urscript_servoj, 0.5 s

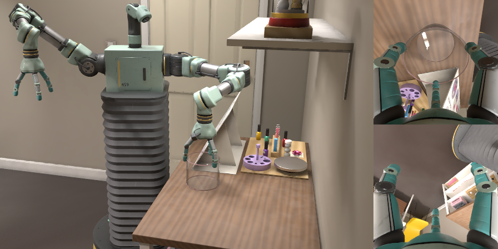R joints -8 129 12 118 -80 88 94, 354 -382 328, 0 0 -100, 0 100 0, 142, tips 0 -82 147, 71 41 147, -71 41 147. L joints 91 49 -100 90 -119 97 -77, 532 318 114, 0 0 -100, 4 -100 0, 125, tips 0 71 148, 61 -36 148, -59 -34 149. Torso joints 373. Base. Camera 1986 242 730, -95 1 -31, 0 100 1
servoj([-0.1394, 2.2511, 0.2055, 2.0589, -1.3986, 1.5360, 1.6409]) # right
rq_move(0) # right
set_thumb([0.000, -0.082, 0.147]) # right
set_index([0.071, 0.041, 0.147]) # right
set_middle([-0.071, 0.041, 0.147]) # right
servoj([1.5855, 0.8602, -1.7388, 1.5674, -2.0721, 1.6925, -1.3368]) # left
rq_move(31) # left
set_thumb([0.000, 0.071, 0.148]) # left
set_index([0.061, -0.036, 0.148]) # left
set_middle([-0.059, -0.034, 0.149]) # left
set_torso([0.373])
set_base([0.000, 0.000, 0.0000])

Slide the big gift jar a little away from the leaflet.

servoj([-0.1347, 2.2500, 0.2036, 2.0622, -1.3995, 1.5368, 1.6419]) # right
servoj([1.5883, 0.7580, -1.7364, 1.4160, -2.0545, 1.6964, -1.3888]) # left
rq_move(58) # left
set_thumb([0.000, 0.047, 0.150]) # left
set_index([0.028, -0.016, 0.149]) # left
set_middle([-0.028, -0.016, 0.149]) # left
set_base([0.000, 0.000, -0.0001])
